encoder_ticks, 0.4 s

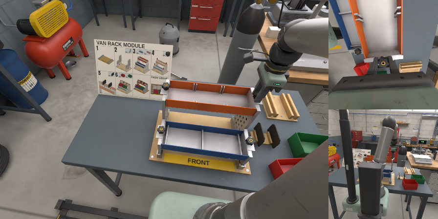R joints 56 12 46 107 -9 66 85, 459 -118 254, 0 0 -100, 100 -3 0, 29. Torso joints 588. Base. Camera 7 161 681, 62 9 -78, 14 -99 0
2684,2182,2568,3260,1940,2794,3016,29,588,0,0,2048

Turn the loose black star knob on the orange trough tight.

2631,2175,2502,3259,1958,2791,3477,0,589,0,0,2048
